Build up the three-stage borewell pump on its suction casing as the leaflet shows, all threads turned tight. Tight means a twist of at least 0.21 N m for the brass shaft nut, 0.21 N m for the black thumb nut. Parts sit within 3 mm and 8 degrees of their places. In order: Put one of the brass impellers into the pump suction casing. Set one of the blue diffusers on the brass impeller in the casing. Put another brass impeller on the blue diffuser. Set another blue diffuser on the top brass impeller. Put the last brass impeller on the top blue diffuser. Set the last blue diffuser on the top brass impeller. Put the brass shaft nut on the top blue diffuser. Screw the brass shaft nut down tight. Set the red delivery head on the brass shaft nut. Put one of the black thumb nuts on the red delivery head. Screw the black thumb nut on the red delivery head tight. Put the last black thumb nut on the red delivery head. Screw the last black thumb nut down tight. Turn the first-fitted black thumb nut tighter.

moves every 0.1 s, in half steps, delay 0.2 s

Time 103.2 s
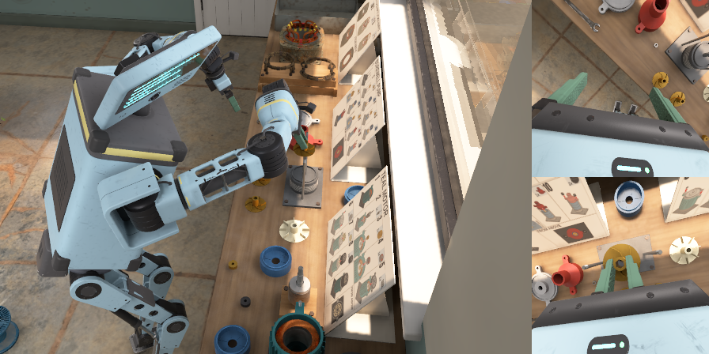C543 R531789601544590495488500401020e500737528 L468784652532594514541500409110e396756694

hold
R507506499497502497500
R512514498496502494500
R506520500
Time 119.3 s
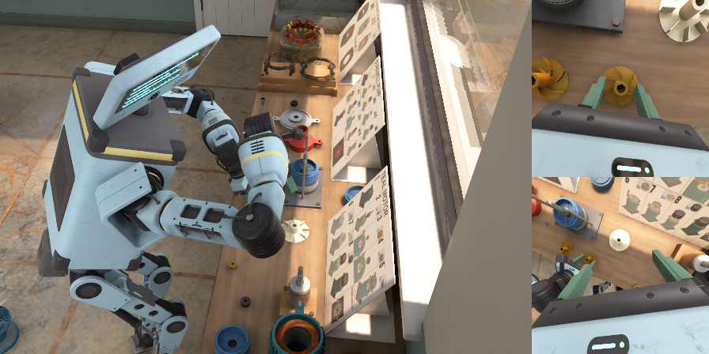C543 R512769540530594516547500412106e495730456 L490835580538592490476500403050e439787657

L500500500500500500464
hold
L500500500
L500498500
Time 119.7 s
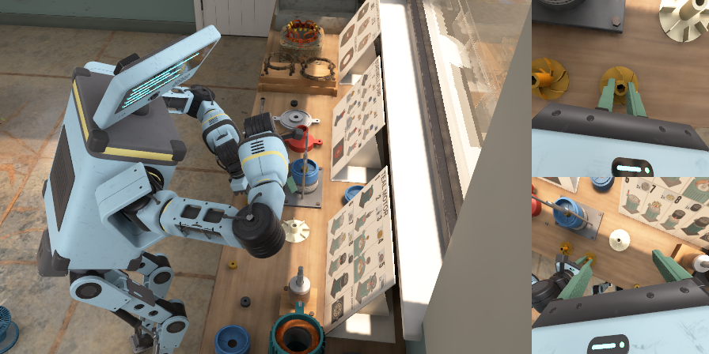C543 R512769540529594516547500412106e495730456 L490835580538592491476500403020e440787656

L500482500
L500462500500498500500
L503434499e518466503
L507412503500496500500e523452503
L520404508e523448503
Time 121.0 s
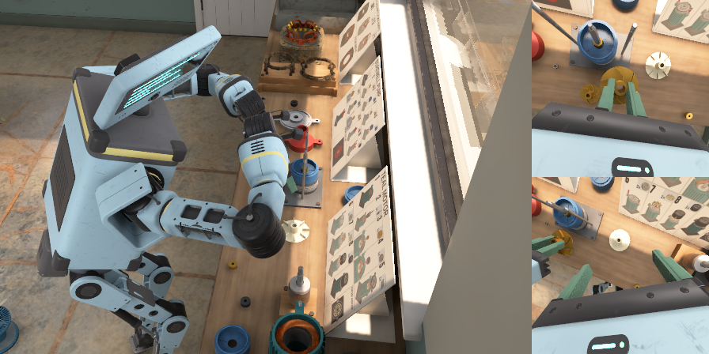C543 R512769540530594516547500412106e495730456 L509794589538592493482500402020e448764657

L577460540500496500500
L575494539500496500500
L564528535501496498500
L537544520501496498500
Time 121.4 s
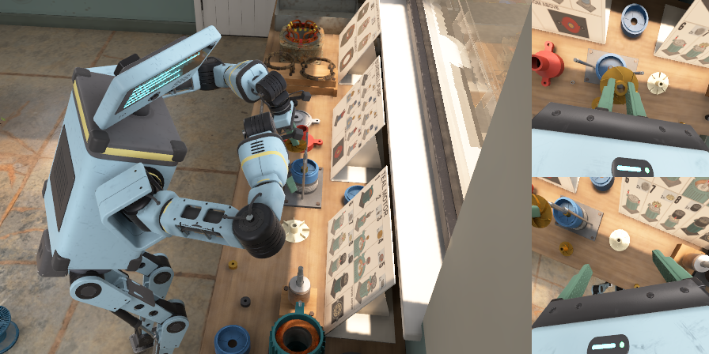C543 R511769540530594516547500412106e495730456 L525783597538592494486500401020e451756653

L514540508
L502524501
hold
L498502499
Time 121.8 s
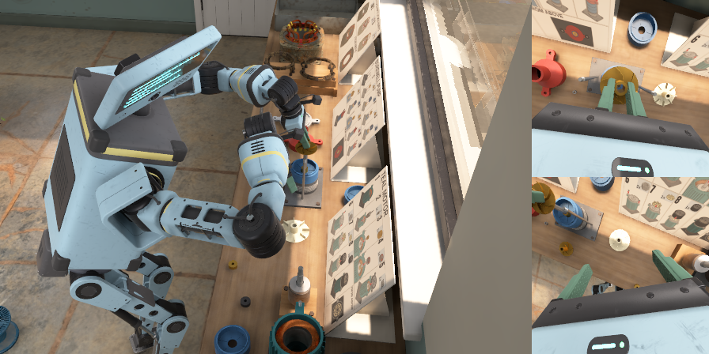C543 R512769540529594516547500412106e495730456 L532791601538592496488500401020e452759651

hold
hold
hold
L499500502500508500500
L499504502500514500500
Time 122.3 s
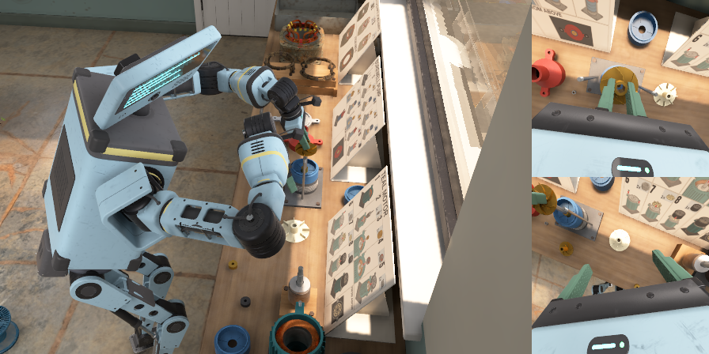C543 R512769540529594516547500412106e495730456 L532792601539592496488500401020e452759651

L499510502500510500500
L498516499
L499518497
L500522500
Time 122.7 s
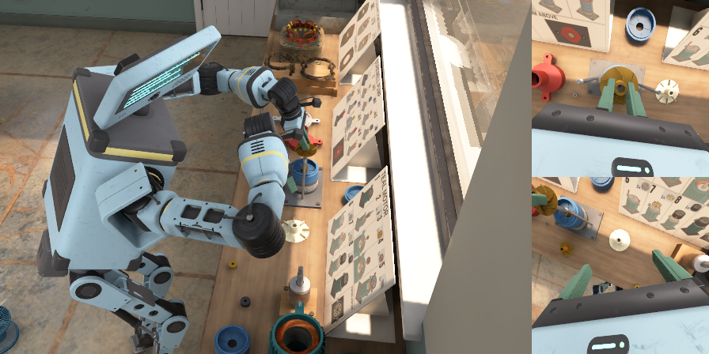C543 R512769540529594516547500412106e495730456 L532793601538592493481500402020e452760652

L500528500
L500534500
L499542502
L500548500
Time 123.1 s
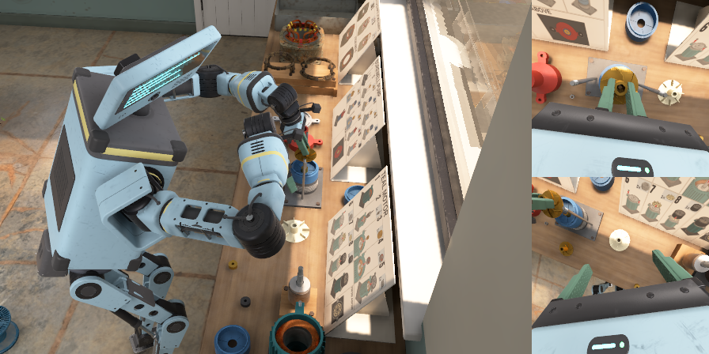C543 R512769540529594516547500412106e495730456 L532799601538592493481500402020e451763652

L499548502
L499538502
L499528502
L500520500
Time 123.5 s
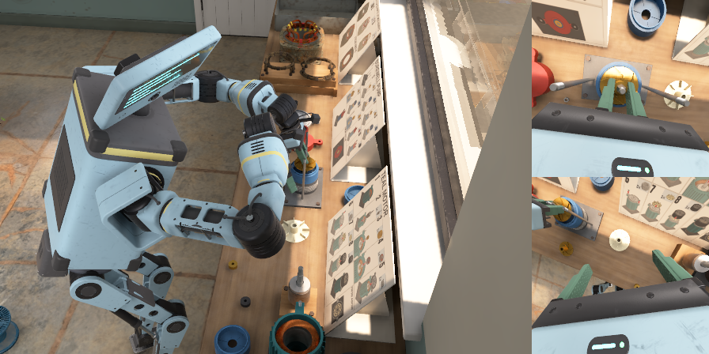C543 R512769540529594516547500412106e495730456 L532809601538592493481500402020e450768652

L500512500
hold
hold
L499504502499502502540
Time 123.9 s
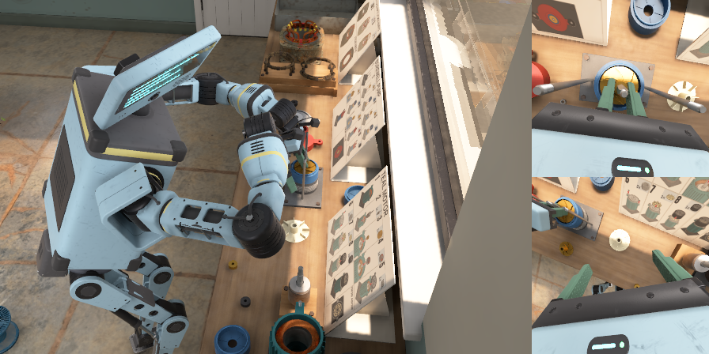C543 R511769540530594516547500412106e495730456 L532812601538592493481500402020e450770652

L499502502
L499500502500500500500
hold
L500496500
L498490499500498500500
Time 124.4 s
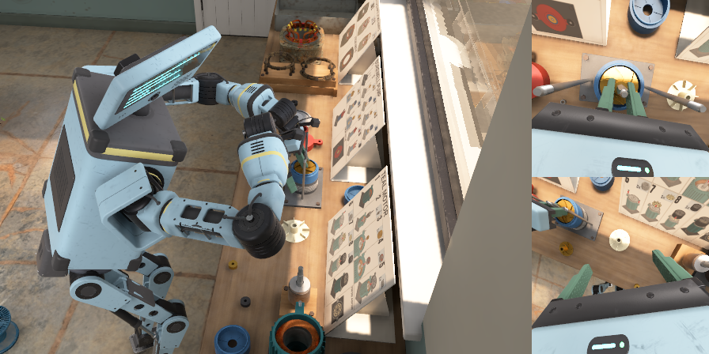C543 R512769540529594516547500412106e495730456 L532812601538592492480500402020e450770652

L494470500500494500500
L481452503499492502500
L449448507499488502500
L419456513501486503500
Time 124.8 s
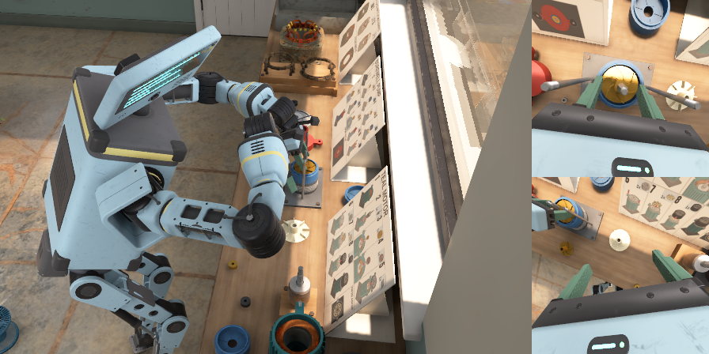C543 R512769540529594516547500412106e495730456 L531809601538592493483500402060e450769652

L404462517501486503500
L404460524501486503500
L408454534498484504500
L414450543498484504500
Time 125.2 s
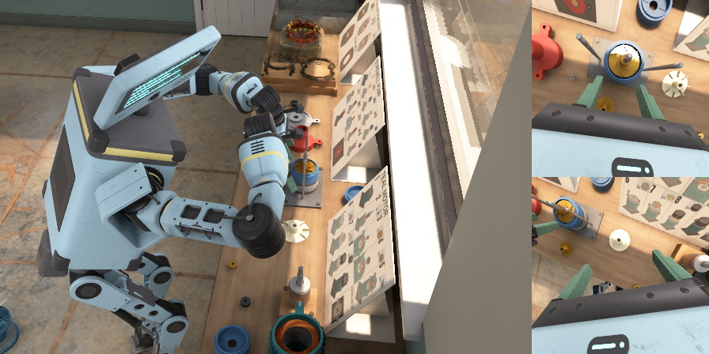C543 R511769540529594516547500412106e495730456 L516799604538593497492500400060e445766661

L419446549500484504500
L426444554500486504500e454464548
L430442560501486503500e444444553
L431442563499484502500e438442551
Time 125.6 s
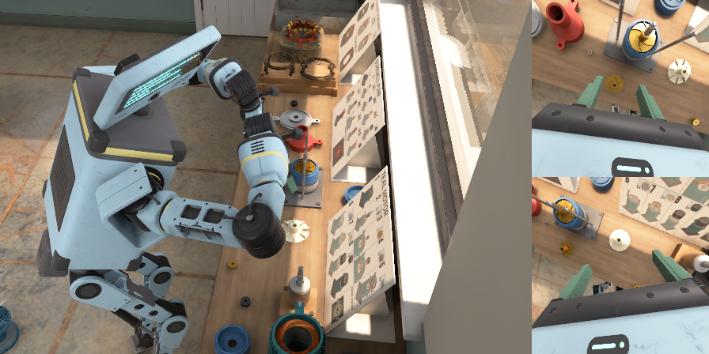C543 R511769540529594516547500412106e495730456 L497789613536593501504500400060e436762672

L436442562498484504500e434438546
L441444560498486504500e434448540
L454454548499490502500e448466526
L469472533499494502500
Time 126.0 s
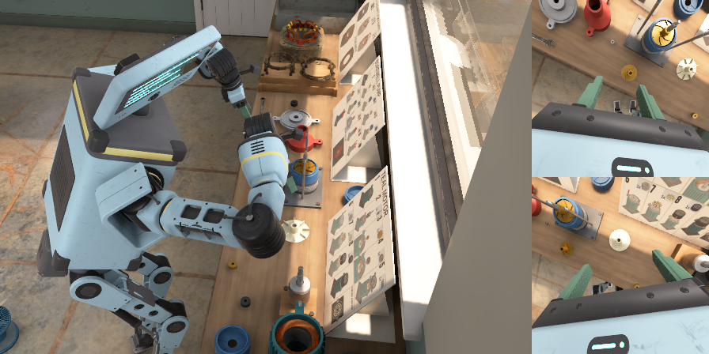C543 R511769540529594516547500412106e495730456 L483776626535594505515500401060e422750683

L486484518501496503500
hold
L500500500
hold
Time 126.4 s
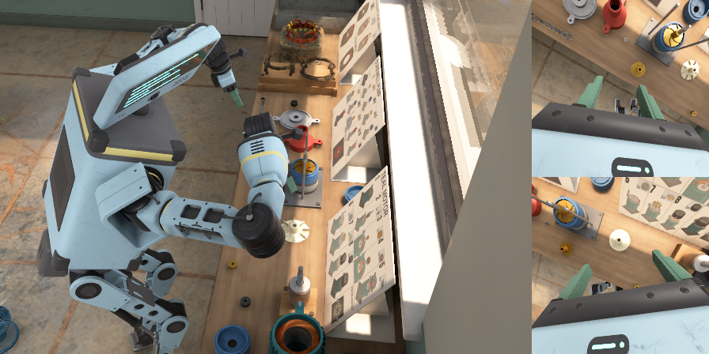C543 R511769540530594516547500412106e495730456 L475769633533594507521500402060e414746687

hold
B501502498
B502506493
B504511488
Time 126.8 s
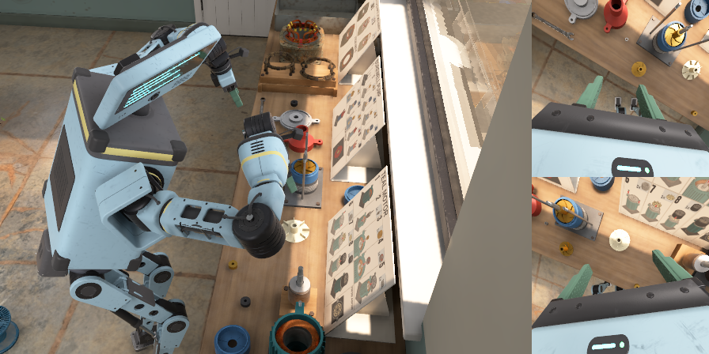C543 R511769540530594516547500412106e495730456 L475769633533594507521500402060e414745687

B505516483
B507520478
B509524474
B510527470
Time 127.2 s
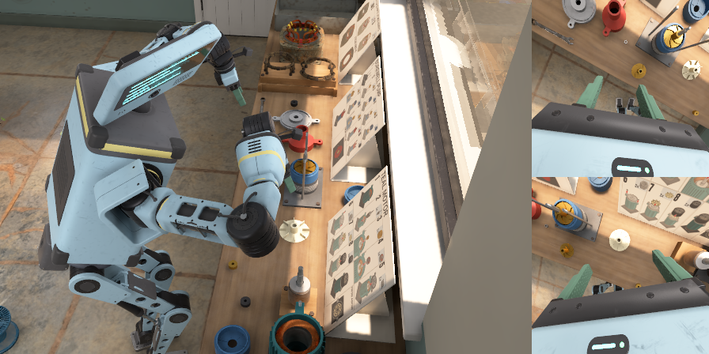C543 R511769541530594515543500410106e492730457 L479769635533594506517500401060e419745691

B511530467
B512532464
B513534462
B514536460
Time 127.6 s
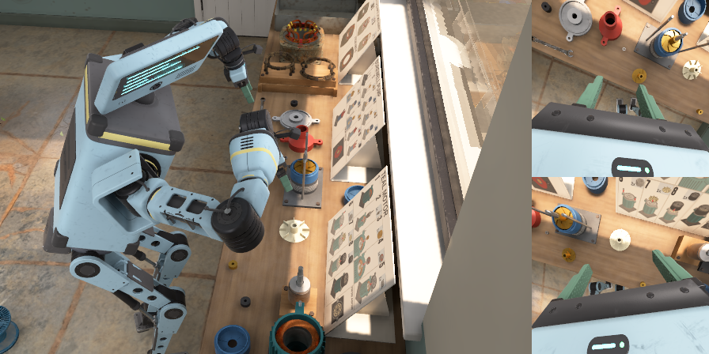C543 R510769542531594512535500406106e483730460 L486769639534594503508500400060e431745700

B514537459
B514537459
B514537459
B514536460
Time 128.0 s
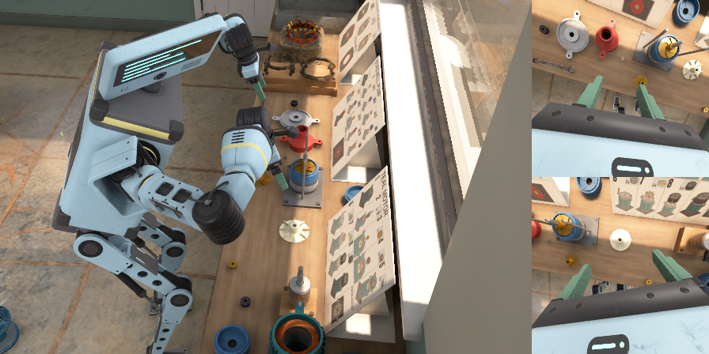C543 R508769544533594508523500403106e472730466 L497769644534594499495500400060e449745710

B514535461
B513533463
B511531465
B510528469
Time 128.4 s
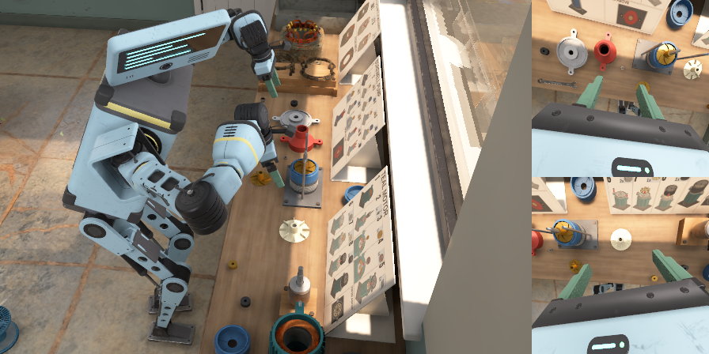C543 R508769547533594504511500401106e462730473 L508769646533594495483500401060e469745718

B509525473
B508521477
B506517481
B505513486
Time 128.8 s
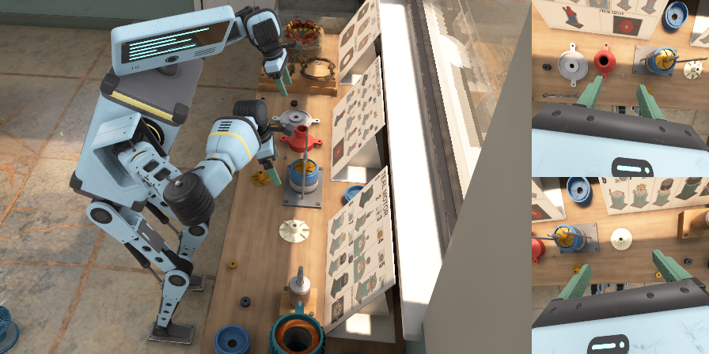C543 R507769548533594501502500400106e455730479 L517769648533594492475500403060e485745723

B503508491
B501504496
hold
hold
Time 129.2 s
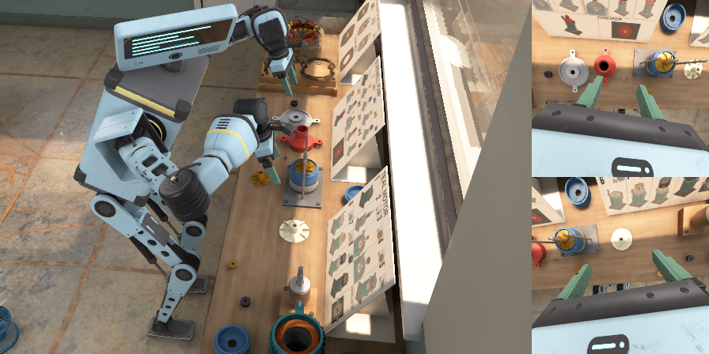C543 R507769549533594499498500400106e452730483 L520769648532594490471500404060e493745725

hold
hold
R494508483500504500503
R488520461499508502500
R479532435501514503500
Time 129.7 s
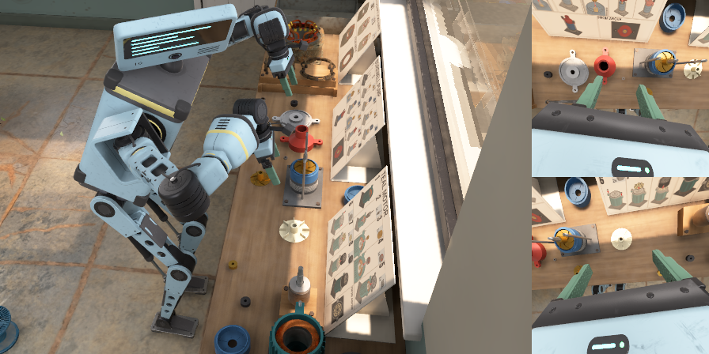C543 R507769549533594499498500400106e451730483 L520769648532594491471500404060e493745725

R474542416500520504500
R472546404500522504500
R472548404500522504500
R470548404498522504500
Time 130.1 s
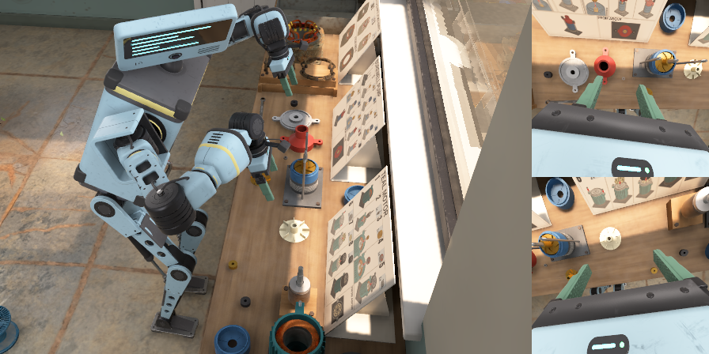C543 R503776536531595496488500401109e441736476 L520769648532594490471500404060e493745725

R470548404498522504500
R470546404500520504500
R470546404501522503500
R470546404501522503500
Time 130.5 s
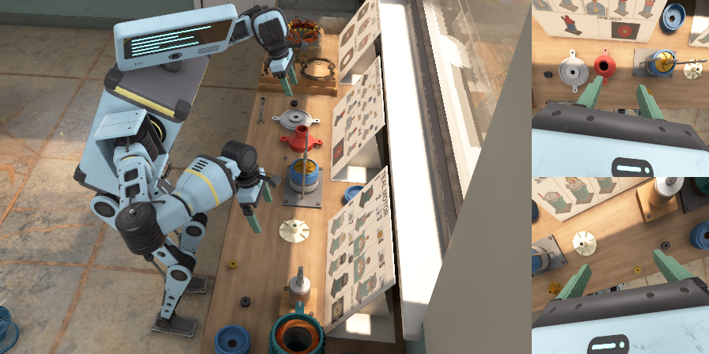C543 R496786515528596492472500404109e424744469 L520769648532594490471500404060e493745725

R470546404500522504500
R470548404500522504500
R472548404500522504500
R470546404501522503500
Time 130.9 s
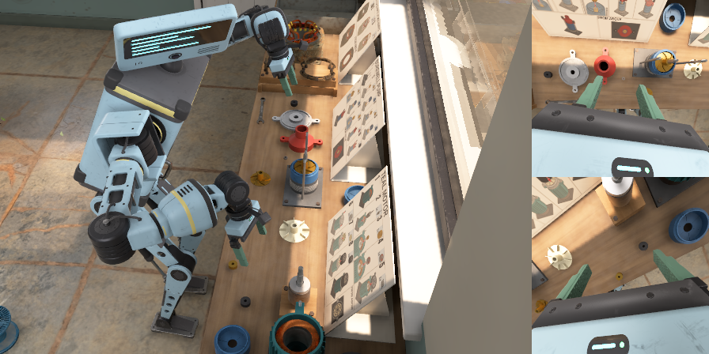C543 R490796494523597489457500410109e408750468 L520769648532594490471500404060e493745725

R470546404501522503500e458512507
R469548405501522503500e468514504 Le501504498
R471546406501522503500
R471544406501520503500
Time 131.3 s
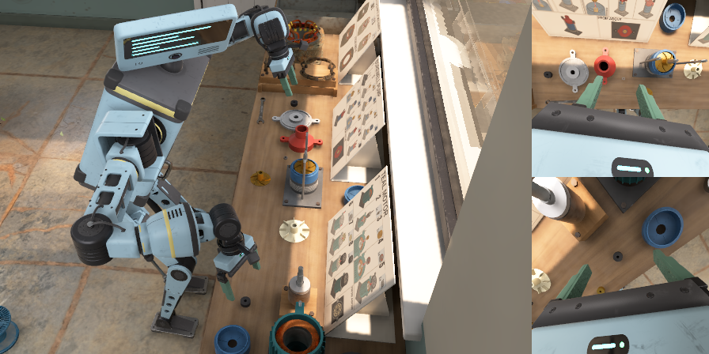C543 R484807473519597487442500418109e397752468 L520769648532594490471500404060e493746725

R470546410500520504500
R477534430501516503500
R487522453500510500500
R492512477500506500500
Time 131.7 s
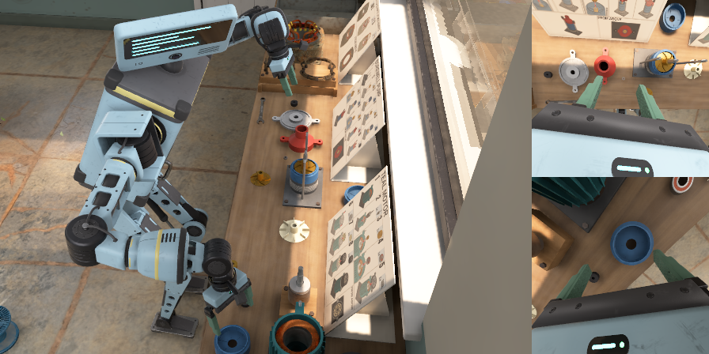C543 R477817453514598486430500428109e393753469 L520769648532594490471500404060e493746725

R499504493
hold
hold
R506518502
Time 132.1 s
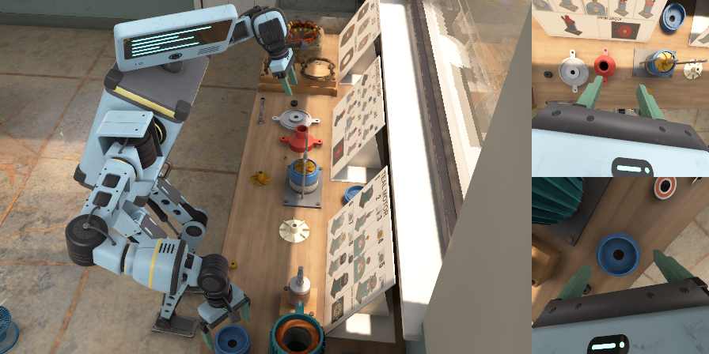C543 R475820447513598486427500432109e393753469 L520769648532594490471500404060e493746725

R509536504
R509548504
R505548504
R499544502
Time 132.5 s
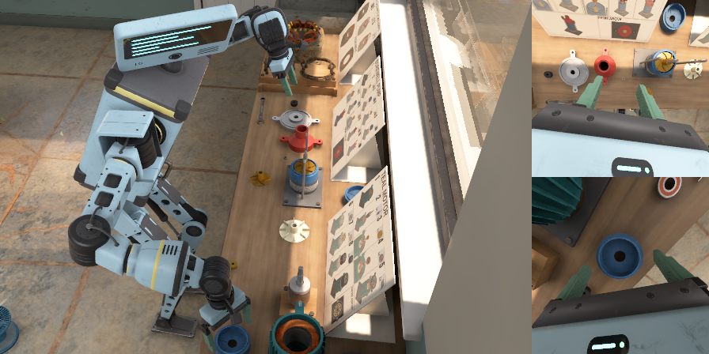C543 R476824447513598486427500432109e395753469 L520769648532594491471500404060e493746725

R500538500
R500522500
hold
hold
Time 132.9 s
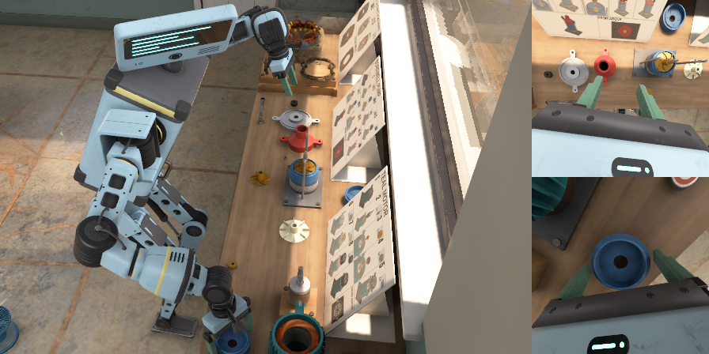C543 R477833448513598486427500432109e398754468 L520769648532594491471500404060e493746725

R500500500500500500460
R500500500500500500460
R500500500500500500460
R500500500500500500490
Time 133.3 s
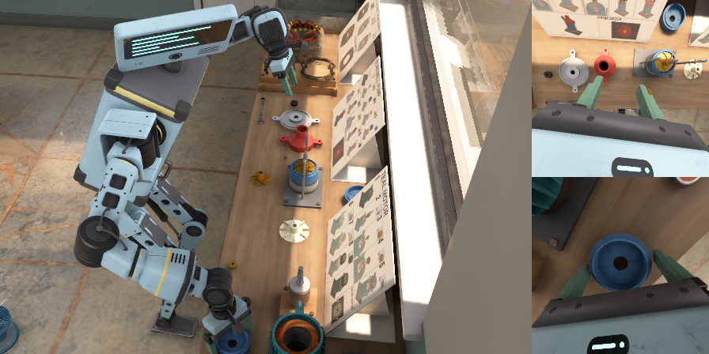C543 R477834448513598486427500432103e398754468 L520769648532594490471500404060e493746725

R500496500500498500490
R502480501500494500490
R503460508500490500500
R515446536498482499500
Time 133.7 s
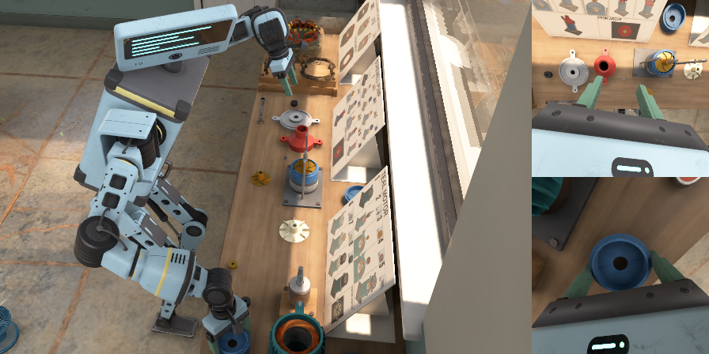C543 R477834448513598486427500432095e398754468 L520769648532594491471500404060e493746725

R525442566498476499500
R534446585500472500500
R536454592500472500500
R536460597500472500500
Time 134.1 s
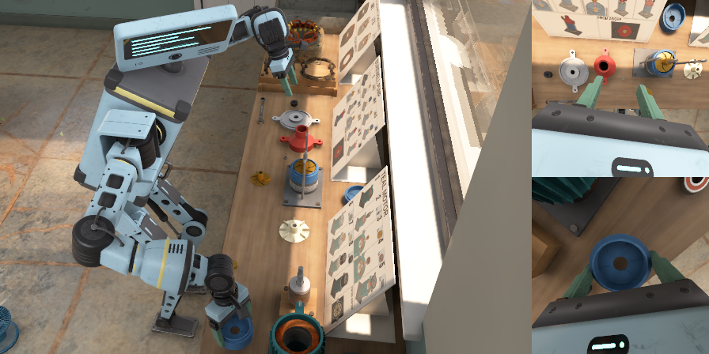C543 R479825455515598487436499423095e397753468 L520769648532594491471500404060e493746725

R535462599500474500500
R535462599503474499500
R536462597503472499500
R534462596500472500500e556486499
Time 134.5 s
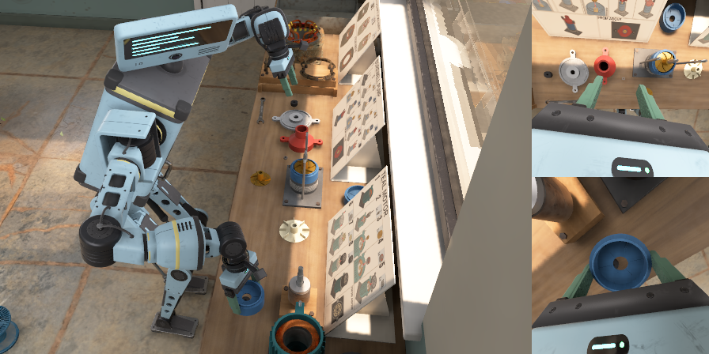C543 R487817475516598490453499412095e403752468 L520769648532594491471500404060e493746725

R534462598500474500500e564480502
R535462599500474500500e569480504
R534464596502472501500e572478508
R534460596502472501500
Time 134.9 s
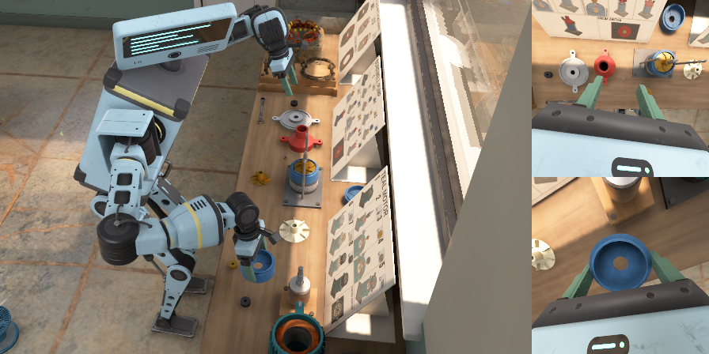C543 R495809496518598494472499404095e414750468 L520769648533594490471500404060e493745725

R534460596501474498500
R534462598501474498500
R534462596500472500500
R534462596500472500500
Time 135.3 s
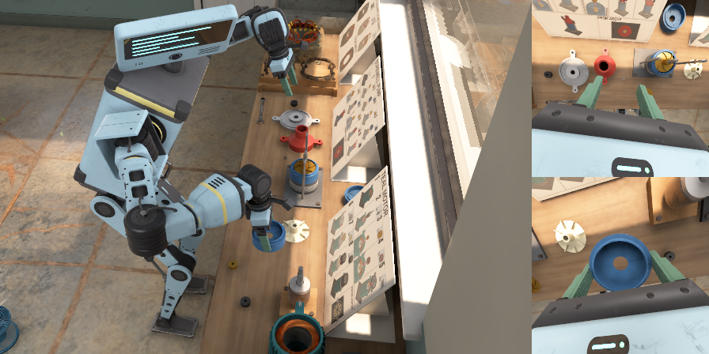C543 R502801517519598498492499400095e431745471 L520769648532594491471500404060e493746725

R532462595500474500500e577472540
R532462595503474499500e575470548
R534460596503474499500e573470554
R534462596500472500500e571474559
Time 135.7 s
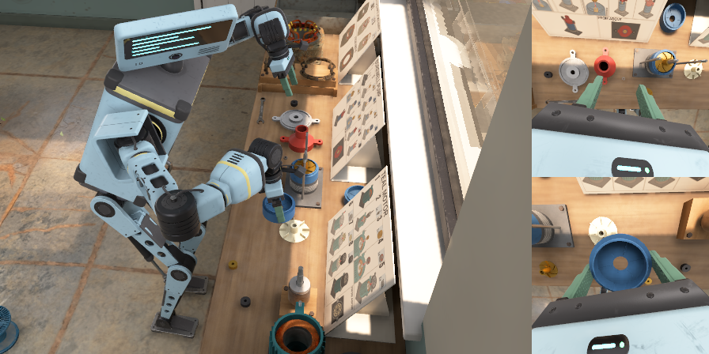C543 R510794538518598501513499401095e449740479 L520769648532594491471500404060e493746725

R535460594501472498500e569476565
R532462595501474498500e563480567
R532462595501474498500e559480572
R534460596500474500500e554478574
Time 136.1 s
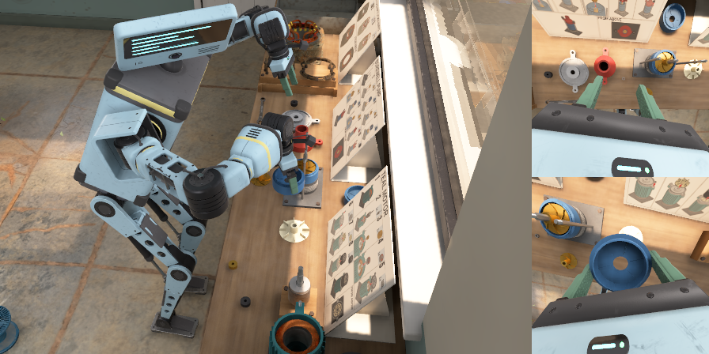C543 R517786559518598506533500406095e465734492 L520769648532594491471500404060e493746725

R535460594500474500500e550480579
R534462596501472498500e545484581
R532472595501472498500e541490584
R529500587501476498500e534502574
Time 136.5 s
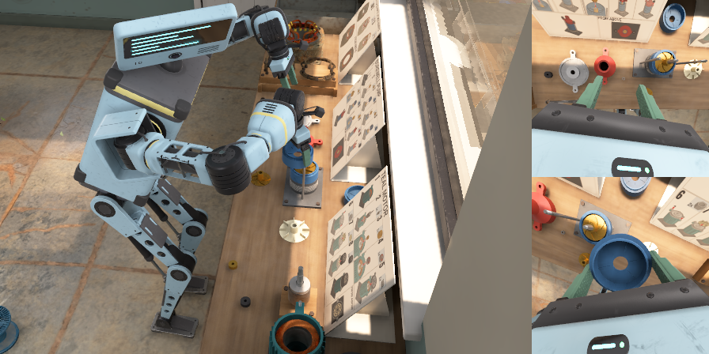C543 R525778580516598509551499414095e477730508 L520769648533594491471500404060e493745725

R526532575503480499500e532516565
R515568547502486501500
R506584517
R499574502
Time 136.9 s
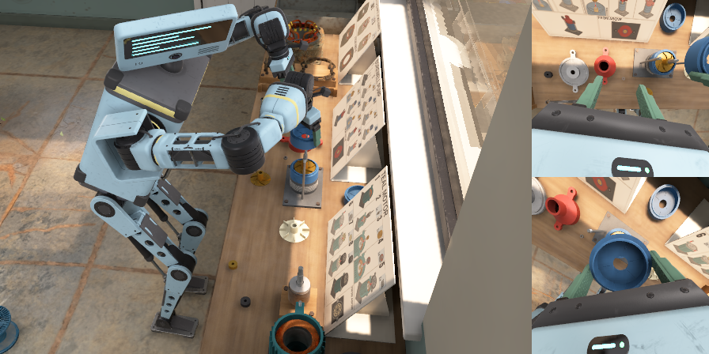C543 R531779599514598512566500425095e485731525 L520769648532594491471500404060e493746725

R497550497
R499522497
R498506499
hold
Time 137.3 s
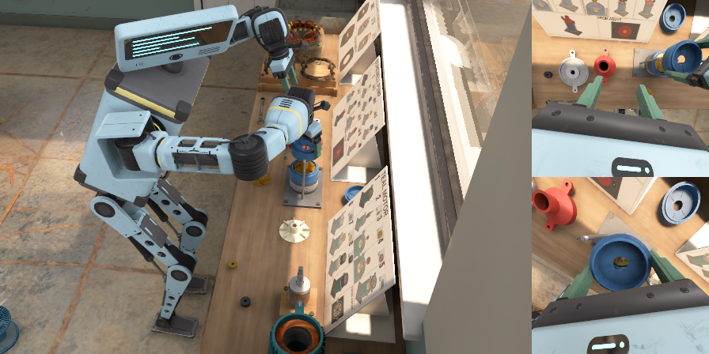C543 R532794601514598513568500427095e487739527 L520769648532594491471500404060e493746724

hold
R500510500498500499500
R499524502
R499540502498500499500
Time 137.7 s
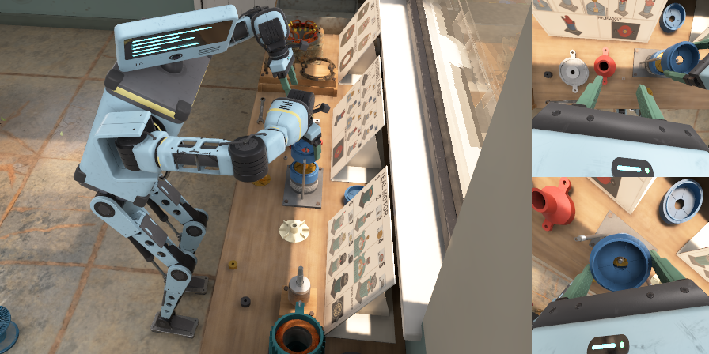C543 R532795601514598513568500427095e487740527 L520769648532594491471500404060e493746724

R497544501
R498536499
R498524499
R500516500
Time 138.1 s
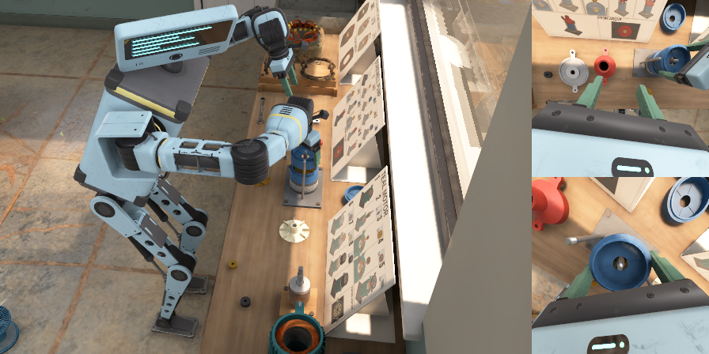C543 R532804601514598511568499427095e488744528 L520769648532594491471500404060e493746724

R498516499
R500514500
R500512500
R498506499
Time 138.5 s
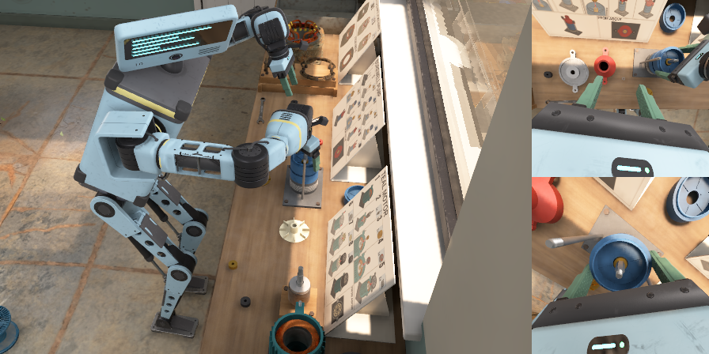C543 R532809601514598511568499427095e489747528 L520769648532594491471500404060e493746724

hold
hold
R500504500500500500512 L500500500500500500490
R500502500
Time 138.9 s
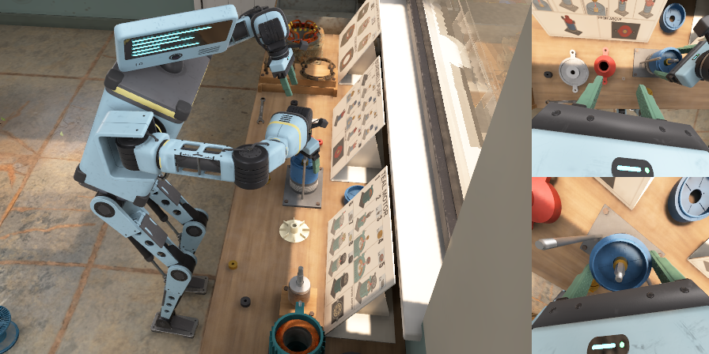C543 R532811601514598511568498427095e489748528 L520769648532594491471500404060e493746725

R500500500
R500496500
R500494500
R500490500
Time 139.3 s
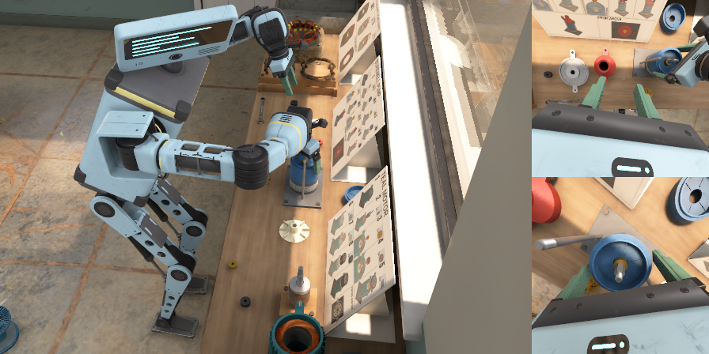C543 R532811601514598511568498427107e489748528 L520769648532594491471500404050e493746725

R499468497
R500444489500504500500 L499502497
R498430462503514499500e483458463 L491514490500502500500
R497430434503524497500e471456439 L483532478501504503500
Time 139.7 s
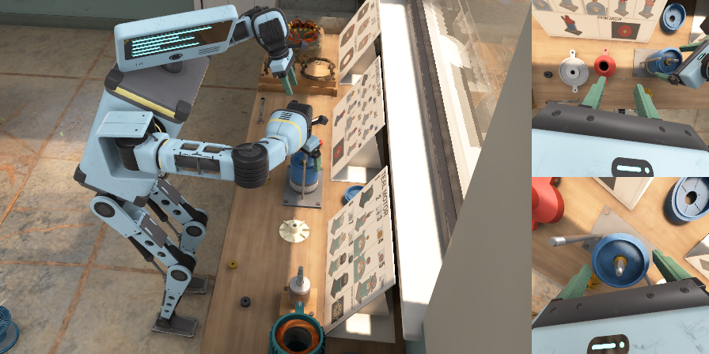C543 R532806601515598511568498427107e488746527 L520769648532594490471500404050e493746725

R495432416504530495500e463462427 L471554460501508503500
R493436411504532495500e456464424 L463572448501510503500
R485442410505534493500 L458580444500512504500
R474450410505536493500 L456582443502512505500
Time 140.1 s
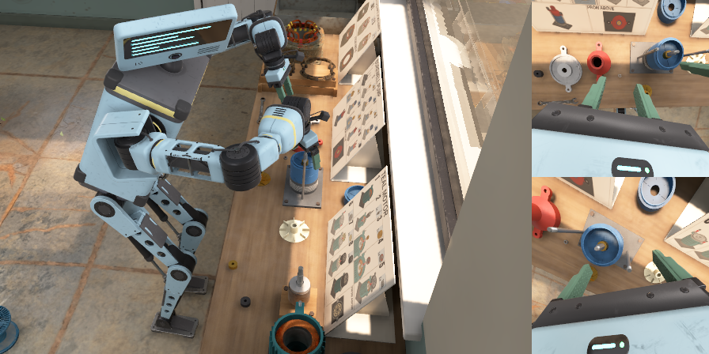C543 R531791586520597511553499415107e483737516 L516778642531595490467500406050e495749722

R456466411502538494500 L455584441502512505500
R441480416502540494500 L457582441500512504500
R428498428503538493500 L456582443501512503500e519542449
R423510439500534494500 L456582443503512503500
